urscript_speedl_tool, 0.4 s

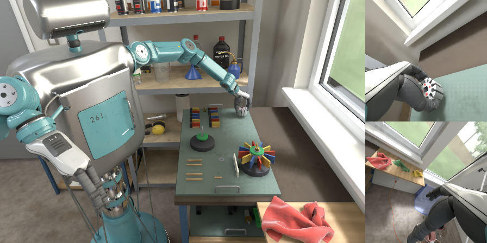R -224 363 340, 0 100 0, 81 0 -58, 96, tips 15 -12 123, 21 106 124, 4 106 125. L 313 679 1218, 0 100 0, -90 0 -43, 52, tips 15 -12 125, 24 -78 125, 7 -79 125. Base. Camera 1541, -3 52 85, 100 6 0

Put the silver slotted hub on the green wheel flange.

speedl(in_tool([0.000, 0.000, 0.000, 0.00, 0.00, 0.00]), a=5) # right
rq_move(0) # right
set_thumb([0.000, 0.000, 0.000]) # right
set_index([0.000, 0.000, 0.000]) # right
set_middle([0.000, 0.000, 0.000]) # right
speedl(in_tool([0.067, 0.170, -0.109, 0.01, 0.00, 0.94]), a=5) # left
rq_move(157) # left
set_thumb([0.000, 0.000, 0.000]) # left
set_index([0.000, 0.000, 0.000]) # left
set_middle([0.000, 0.000, 0.000]) # left
set_base([0.000, 0.000, 0.000])
